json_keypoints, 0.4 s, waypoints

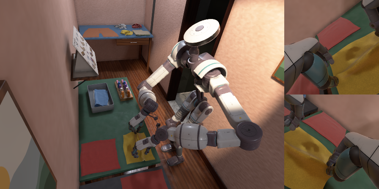R 597 230 73, 1 1 -100, 100 9 1, 0, tips 22 39 152, 29 58 153, 7 56 153. L 603 418 70, 1 0 -100, -100 9 -1, 42, tips 22 -27 153, 30 -89 154, 6 -89 154. Base. Camera 861 1038 1110, -27 -74 -62, -96 29 7
{"right": {"points": [596.4, 229.2, 192.7, 587.3, 229.0, 72.6, 607.2, 230.7, 72.8], "thumb": [22.0, 39.0, 152.3], "index": [28.9, 58.2, 153.3], "middle": [6.7, 56.4, 152.7]}, "left": {"points": [602.1, 418.6, 190.1, 572.0, 421.2, 69.9, 633.8, 415.7, 70.3], "thumb": [21.5, -26.6, 153.4], "index": [29.8, -88.8, 154.1], "middle": [5.6, -89.4, 154.4]}, "base": [0.0, 0.0, 0.000]}

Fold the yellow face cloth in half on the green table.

{"right": {"points": [596.5, 229.2, 186.3, 587.3, 228.9, 66.2, 607.2, 230.7, 66.4], "thumb": [24.8, 65.6, 143.1], "index": [28.6, 41.0, 145.0], "middle": [7.1, 50.7, 149.7]}, "left": {"points": [600.4, 415.5, 181.1, 570.3, 418.1, 60.9, 632.0, 412.6, 61.3], "thumb": [21.8, -26.9, 153.7], "index": [29.8, -88.9, 154.1], "middle": [5.5, -88.9, 154.7]}, "base": [0.0, 0.1, 0.000]}
